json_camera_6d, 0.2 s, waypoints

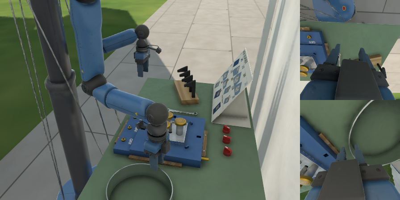R 26 236 930, 1 85 52, -56 44 -70, 30. L -38 -155 1384, 1 85 52, 38 -49 79, 61. Base. Camera 768, -1 -85 -52
{"right": {"position": [0.026, 0.236, 0.930], "rotation": [0.828, 0.286, -0.483, -0.561, 0.435, -0.704], "gripper": 0.030}, "left": {"position": [-0.038, -0.155, 1.384], "rotation": [-0.924, -0.190, 0.332, 0.383, -0.486, 0.786], "gripper": 0.061}, "base": [0.000, 0.000, 0.000]}

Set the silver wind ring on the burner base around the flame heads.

{"right": {"position": [0.026, 0.236, 0.931], "rotation": [0.828, 0.286, -0.483, -0.561, 0.435, -0.704], "gripper": 0.030}, "left": {"position": [-0.038, -0.155, 1.384], "rotation": [-0.923, -0.192, 0.334, 0.385, -0.487, 0.784], "gripper": 0.061}, "base": [0.000, 0.000, 0.000]}
